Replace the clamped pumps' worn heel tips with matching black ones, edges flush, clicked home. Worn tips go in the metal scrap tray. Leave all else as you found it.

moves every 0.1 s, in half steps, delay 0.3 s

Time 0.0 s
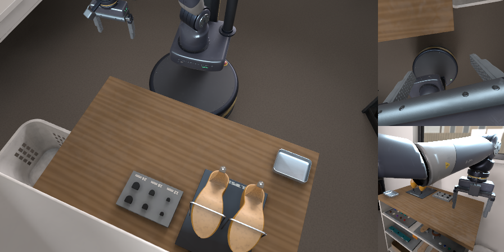C562 R441689440500600500403500524110e498644501

hold
B502502500
B508508500
B516517500
B524525500
B530532500
B535537500
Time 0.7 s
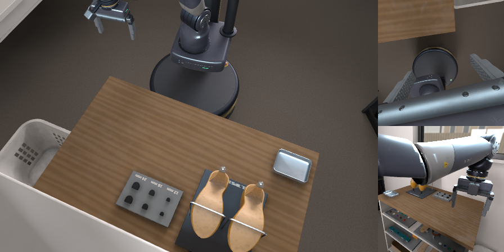C562 R442689437500600500403501524110e499644499

B540542500
B544546500
B544546500
B545547500
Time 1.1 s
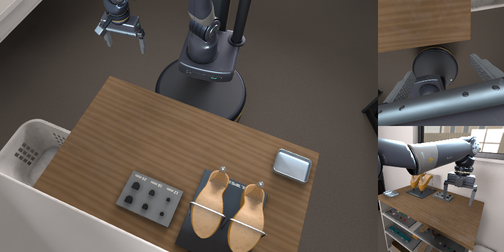C562 R453689420500600500403501524110e509644484

B543545500
B540541500
B535537500
B530532500
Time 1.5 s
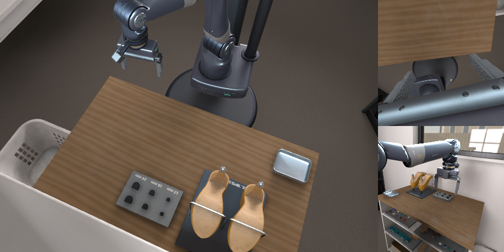C562 R469689395500600500403500524110e524644460

B524525500
B516517500
B508508500
R499498504
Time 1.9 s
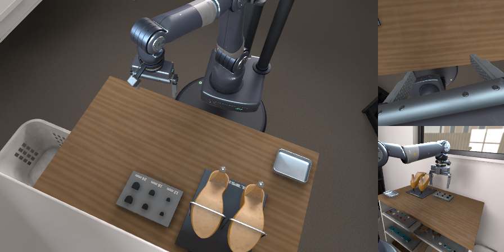C562 R480689377500600500403500524110e536644440

hold
hold
hold
R510498487498500499460
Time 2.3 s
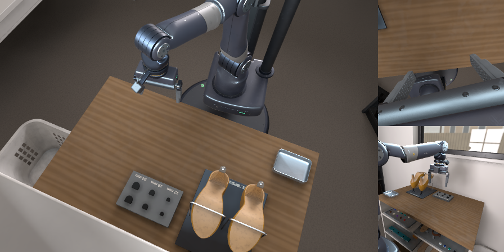C562 R482689374500600500403500524110e539644435

R523494472497502501460
R540492452493504502460
R551490436488504505460
R559488426486506506460
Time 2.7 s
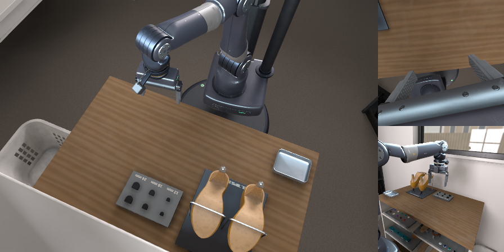C562 R484689371500600499403501524100e539644434

R562486421486508504460
R564486417484508503462
R564486417484506505500
R565486420484506505500
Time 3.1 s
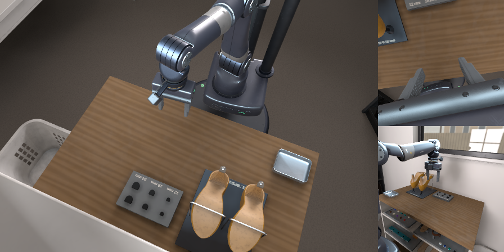C562 R496687357496600491404499529064e542644433

R565488418484506503500
R566486416482508503500
R561486418484508505500
R556486427486506506500
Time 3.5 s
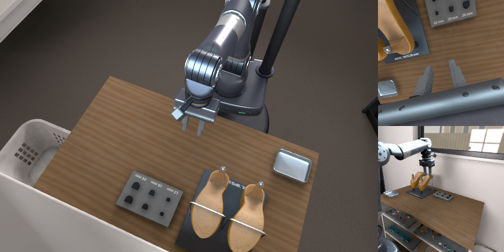C562 R510684338492598480406499534031e544644428

R549490436489504503500
R537492455491502501500
R524494470
R512494487
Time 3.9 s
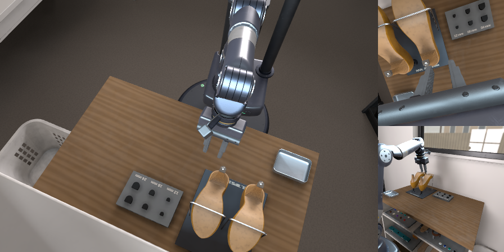C562 R523681321487595471408499539031e547647420

hold
hold
hold
hold
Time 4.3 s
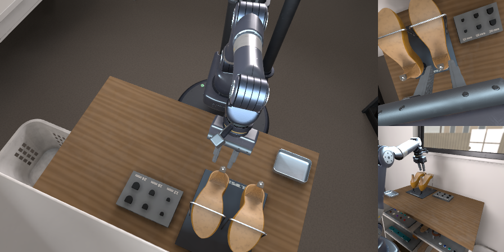C562 R528680315486594468408500539031e548649415

hold
hold
R497498503
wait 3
R504518501
R506538500
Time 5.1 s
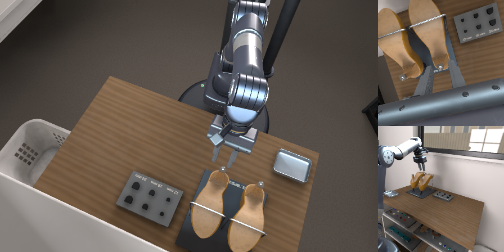C562 R528680316486594468408500539031e548648415

R509552499501498498500
R509556499
R506546500
R504532501
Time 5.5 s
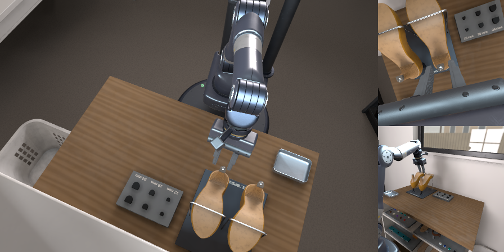C562 R529686315486594468408500539031e548648416

R499514502
hold
hold
R499498502500500500469
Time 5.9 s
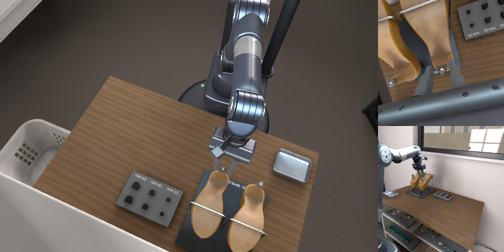C562 R530695315487594469408500539031e549647417

hold
hold
hold
hold
hold
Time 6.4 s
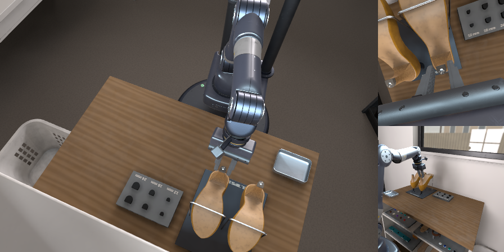C562 R530695315487594468408500539022e549647417

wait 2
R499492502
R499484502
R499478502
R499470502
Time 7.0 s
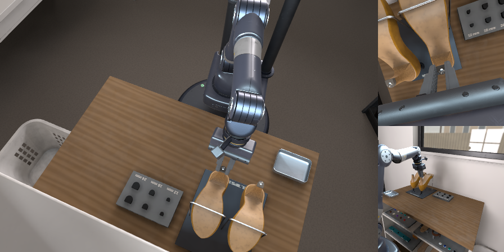C562 R530695315487594469408500539017e549647417

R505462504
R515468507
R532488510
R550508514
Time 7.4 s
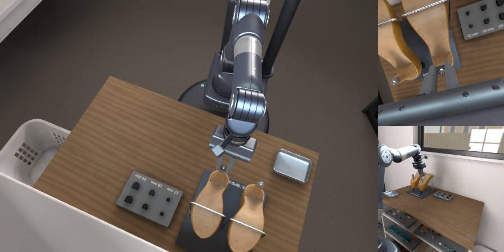C562 R530691315487594468408500539017e549648417

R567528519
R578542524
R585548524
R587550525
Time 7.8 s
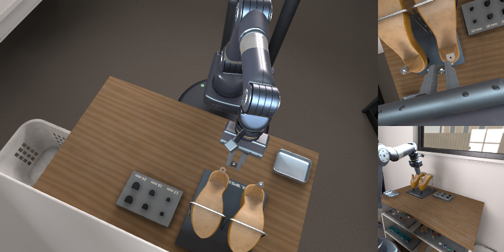C562 R539690317487594468408500539017e551647419

R585550524
R587552525
R585552524
R585552524
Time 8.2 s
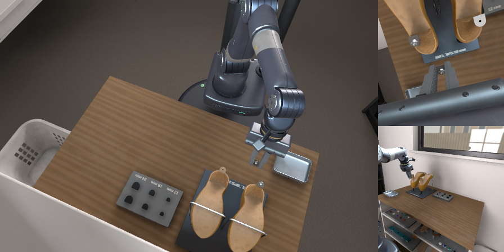C562 R558701322487594468408500539017e556645425

R585550524
R587550525
R587548525
R584546526
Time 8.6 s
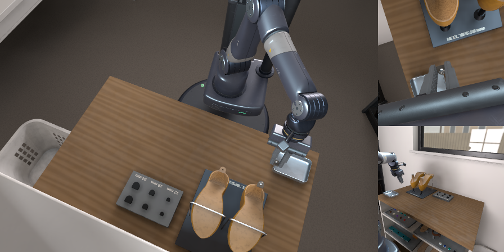C562 R577713327487594469408500539017e560645426

R574546523
R560548517
R533540508
R513530506
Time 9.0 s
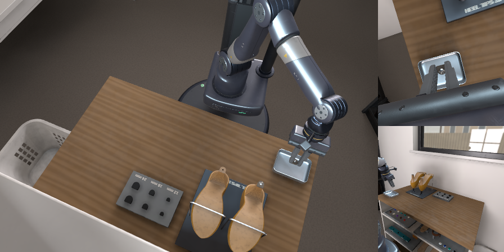C562 R596724333487594469408500539017e566646424

R503516503
hold
hold
hold
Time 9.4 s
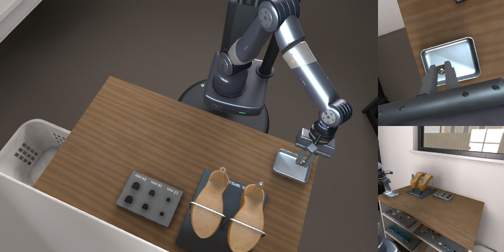C562 R603732334487594469408500539017e570647422

R499508504
R499518504
R501524504
R501524504
R500520506
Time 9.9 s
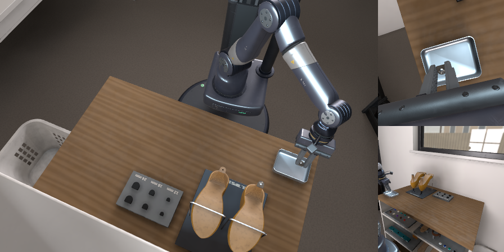C562 R603733335487594469408500539017e570647421

R500518506500500500514
hold
hold
hold
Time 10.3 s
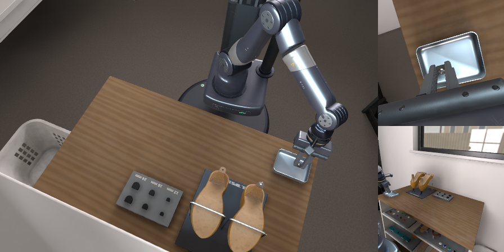C562 R603738335487594469408500539017e571648420

hold
hold
hold
hold
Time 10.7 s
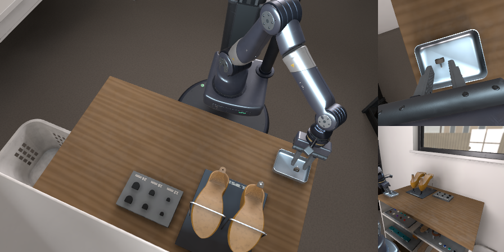C562 R603740336487594469408500539031e571648420

R497480501
R494462500
R479454500
R456458501497500501500
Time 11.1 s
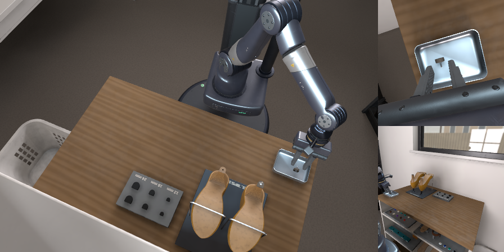C562 R603740336487594469408500539031e571648420

R426470502495500503500
R405486502495500503500
R396498499492500504500
R391502500490502505500
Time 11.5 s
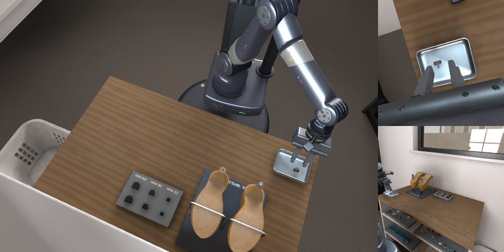C562 R599731335487594468408500539031e568646424

R389502499488502505500
R389500499486500506500
R389496501487500507500
R391494500490500505500
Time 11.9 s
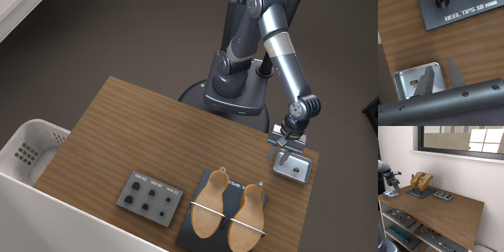C562 R576730335484591463408500539031e560643431

R387496498492500504500
R391496500495500503500
R394496498
R394498496
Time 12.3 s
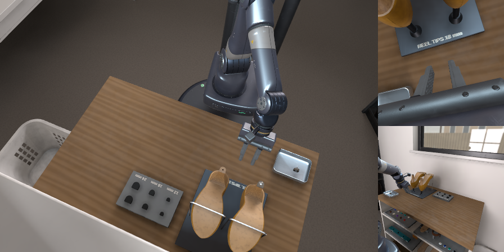C562 R552729335481587455408500539031e555642438

R392498491504502499500
R392498485507502498500
R396498476509500497500
R401498469512500495500
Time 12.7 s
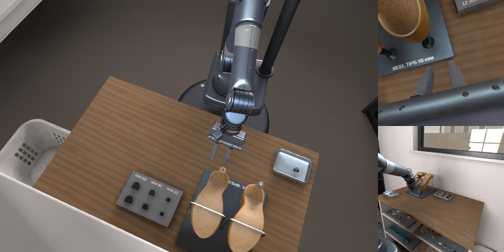C562 R528729335480586453408500539031e552642438

R404498460514502496500
R406496452511502497500
R410494447509500497500
R413494442509500497500
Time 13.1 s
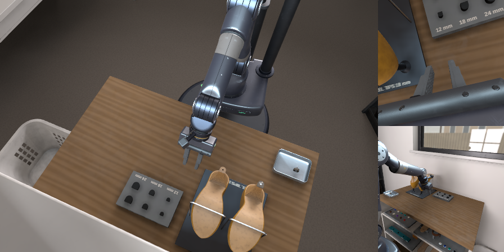C562 R505728330483590459408501539031e544645427

R422500442
R434506448503502499500
R454512465
R477518480
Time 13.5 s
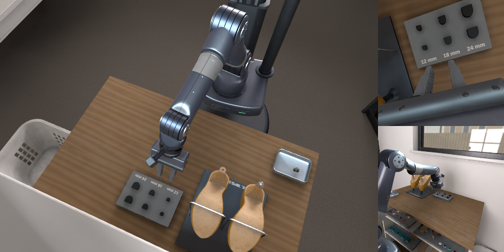C562 R485728318486593467408500539031e532653410

R492512493
hold
hold
hold
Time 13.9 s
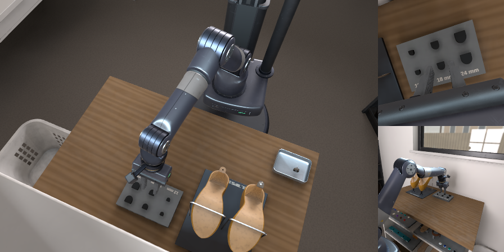C562 R475731310487594469408500540031e524662400

hold
hold
R502498501
hold
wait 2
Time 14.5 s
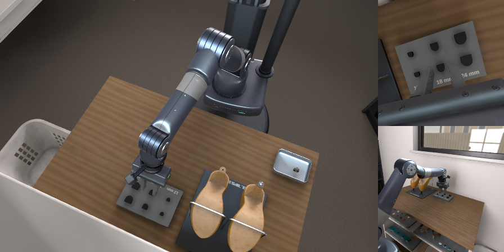C562 R474731309487594468408500540031e524662400

R504508501500498500500
R506518500
R504526499
R503526499
R502522501
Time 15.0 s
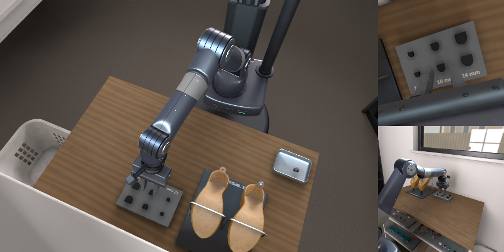C562 R475732309487594468408500539031e524662400

R501516503
hold
hold
R499498502500498500469
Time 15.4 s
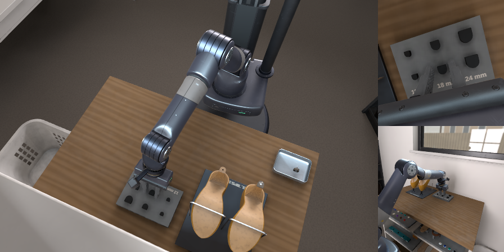C562 R475738309487594469408500539031e524663399

hold
hold
hold
hold
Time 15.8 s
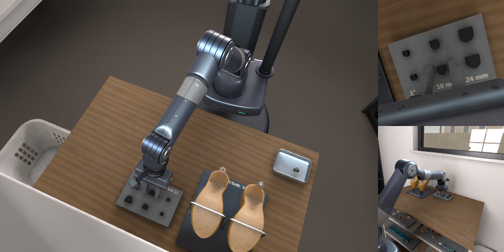C562 R475739309487594468408500539030e524663399

hold
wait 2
R502486501
R502472501
R504458501
